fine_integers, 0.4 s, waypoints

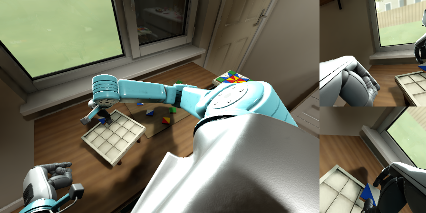R 492 -218 919, -2 -1 -100, 99 -13 -2, 20, tips 17 22 107, 17 70 108, 6 45 63. L 428 -28 936, 34 -55 -77, -94 -17 -29, 0, tips 21 -44 80, 18 -47 124, 6 -43 74. Base. Head -57 47. Camera 121 -67 1339, 37 -58 -73, -84 -54 0
49198,-21761,91868,-23570,-20640,402,2045,1669,2190,10694,1683,7001,10793,617,4469,6306,42806,-2808,93591,20508,-18898,9780,0,2087,-4413,8037,1776,-4700,12431,622,-4331,7425,0,0,0,-10032,8127

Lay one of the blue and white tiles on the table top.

49414,-18396,90407,-22500,-21741,367,509,1655,2683,10555,1785,6318,10555,619,4478,6307,42802,-2815,93590,20499,-18899,9781,0,2155,-4474,8070,1762,-4736,12461,623,-4331,7415,-5,2,0,-10027,8127
